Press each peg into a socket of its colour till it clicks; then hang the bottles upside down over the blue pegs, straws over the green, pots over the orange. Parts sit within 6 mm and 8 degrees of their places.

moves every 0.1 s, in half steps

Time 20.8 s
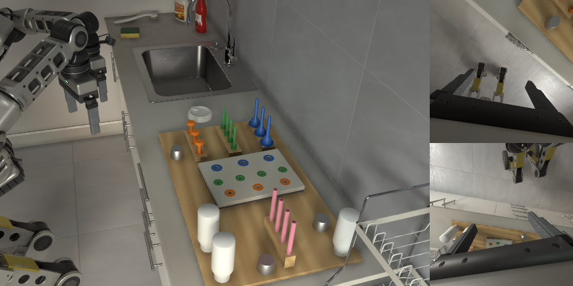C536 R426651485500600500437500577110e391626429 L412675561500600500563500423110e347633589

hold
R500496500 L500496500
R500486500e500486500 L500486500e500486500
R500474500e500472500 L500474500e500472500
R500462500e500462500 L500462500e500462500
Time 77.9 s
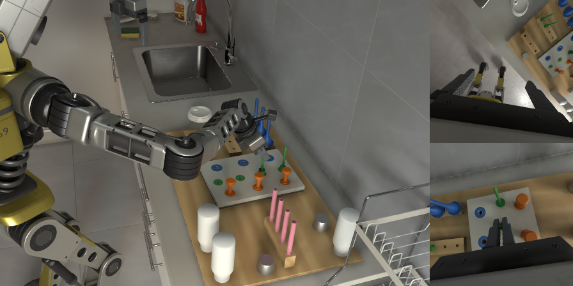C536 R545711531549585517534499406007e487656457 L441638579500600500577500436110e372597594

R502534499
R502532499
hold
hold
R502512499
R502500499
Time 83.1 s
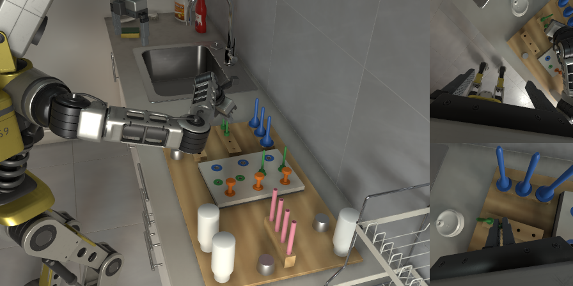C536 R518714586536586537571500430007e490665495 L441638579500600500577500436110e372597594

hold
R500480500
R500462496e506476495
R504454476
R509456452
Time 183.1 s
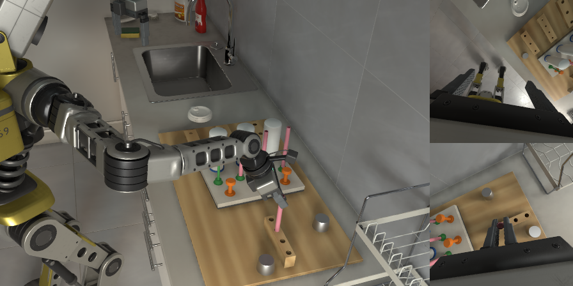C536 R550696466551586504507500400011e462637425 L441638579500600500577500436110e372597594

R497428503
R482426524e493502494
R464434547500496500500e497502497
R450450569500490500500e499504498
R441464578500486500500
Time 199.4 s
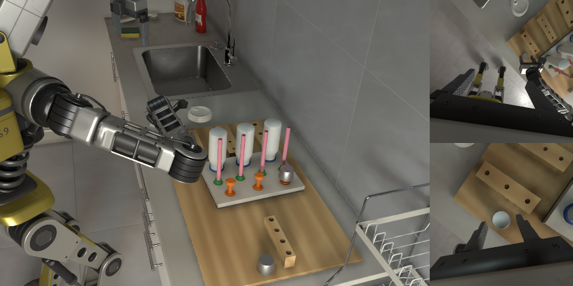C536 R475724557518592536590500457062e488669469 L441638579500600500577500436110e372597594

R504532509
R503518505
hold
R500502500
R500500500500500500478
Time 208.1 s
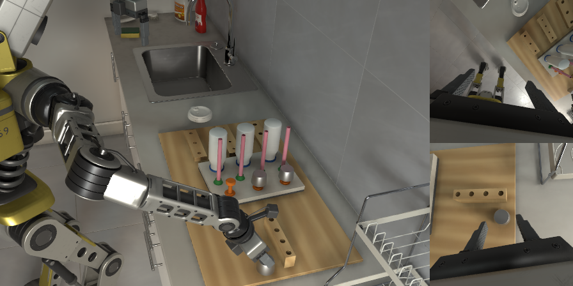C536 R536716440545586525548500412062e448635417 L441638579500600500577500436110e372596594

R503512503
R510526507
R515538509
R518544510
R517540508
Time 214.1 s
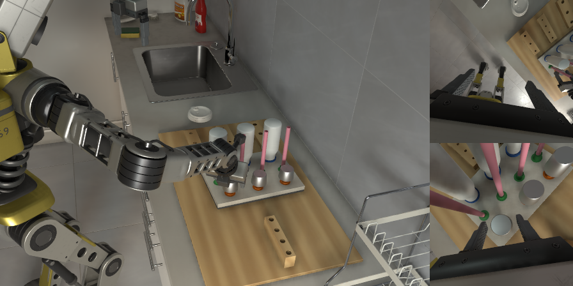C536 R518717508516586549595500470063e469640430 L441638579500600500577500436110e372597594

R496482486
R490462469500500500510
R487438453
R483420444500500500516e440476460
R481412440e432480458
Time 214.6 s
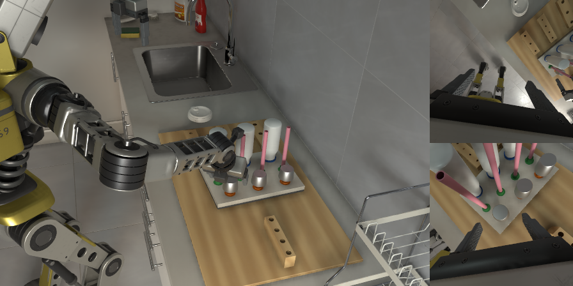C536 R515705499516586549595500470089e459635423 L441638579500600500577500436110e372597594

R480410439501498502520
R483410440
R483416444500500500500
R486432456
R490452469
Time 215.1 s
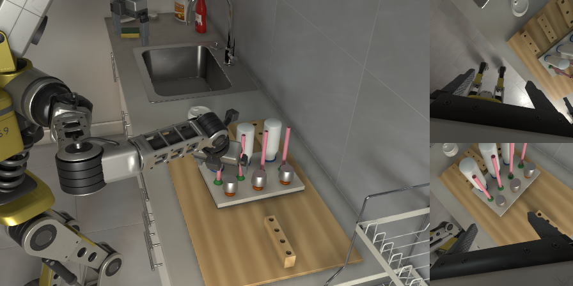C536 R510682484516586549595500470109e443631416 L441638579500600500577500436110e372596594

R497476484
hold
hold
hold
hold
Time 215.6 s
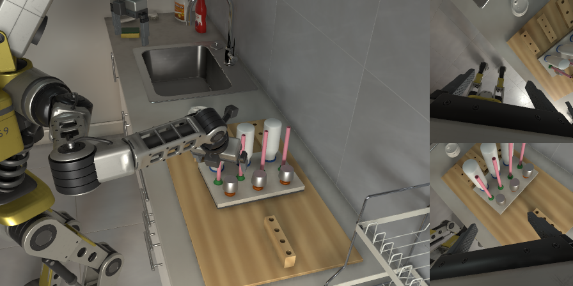C536 R510679482516586549595500470109e441631415 L441638579500600500577500436110e372596594

hold
hold
hold
hold
hold
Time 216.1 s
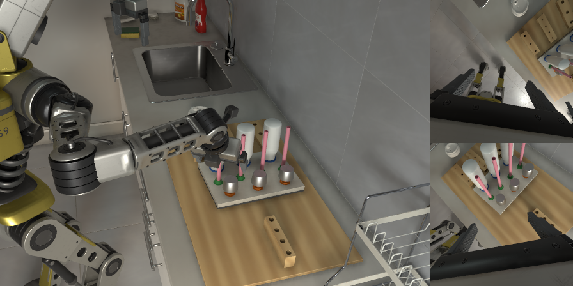C536 R510679482516586549595500470109e441631415 L441638579500600500577500436110e372596594

done
